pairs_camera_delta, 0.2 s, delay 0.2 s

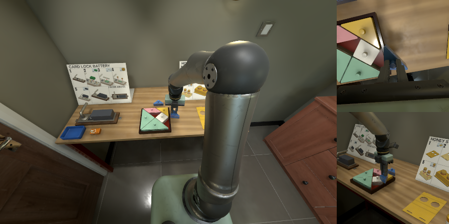R 38 -4 715, 0 66 75, 100 4 -4, 13. Camera 650, 0 -66 -75

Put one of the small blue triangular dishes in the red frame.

position x=-80 y=-20 z=+14 rotation rx=-0.1 ry=-22.9 rz=-26.6 grip=-13
